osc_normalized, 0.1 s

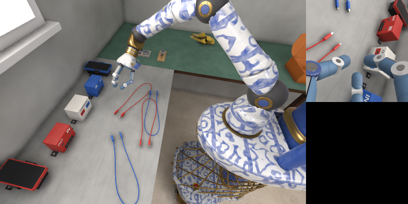R 623 -63 953, 26 67 -69, 93 1 37, 24, tips 0 -20 146, 17 10 147, -17 10 147. Base. Camera 385 414 1447, 9 -64 -76, -98 -19 5

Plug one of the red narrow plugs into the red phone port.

[0.001, -0.003, -0.039, 0.000, 0.000, 0.000, 0.65, 0.000, 0.000, 0.000, 0.000, 0.000, 0.000, 0.000, 0.000, 0.000, 0.000, 0.000, 0.000]
